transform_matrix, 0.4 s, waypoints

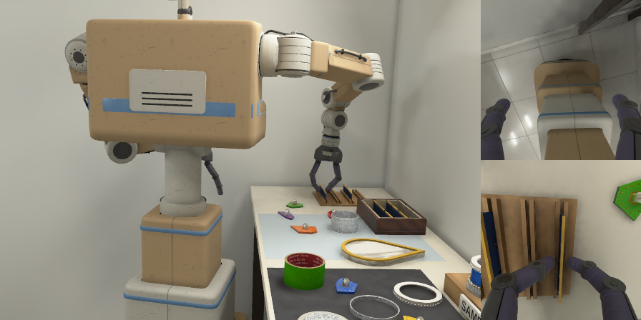R 403 -363 39, -2 10 -99, -22 97 10, 14, tips 0 -15 145, 0 15 147. L 281 38 37, 0 0 -100, 0 -100 0, 126, tips 0 75 146, 0 -74 147. Base. Camera -1252 -414 463, 96 20 -20, 20 -98 2
right matrix: -0.975 -0.220 -0.021 0.403 -0.221 0.970 0.098 -0.363 -0.001 0.101 -0.995 0.039; gripper: 0.014; thumb: 0.000 -0.015 0.145; index: 0.000 0.015 0.147
left matrix: 1.000 0.000 -0.002 0.281 0.000 -1.000 0.002 0.038 -0.002 -0.002 -1.000 0.037; gripper: 0.126; thumb: 0.000 0.075 0.146; index: 0.000 -0.074 0.147
base: 0.000 0.000 0.000

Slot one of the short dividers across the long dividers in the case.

right matrix: -0.975 -0.219 -0.022 0.403 -0.220 0.971 0.098 -0.363 0.000 0.101 -0.995 0.039; gripper: 0.000; thumb: 0.000 -0.007 0.146; index: 0.000 0.006 0.147
left matrix: 1.000 -0.001 -0.001 0.280 -0.001 -1.000 0.001 0.038 -0.001 -0.001 -1.000 0.037
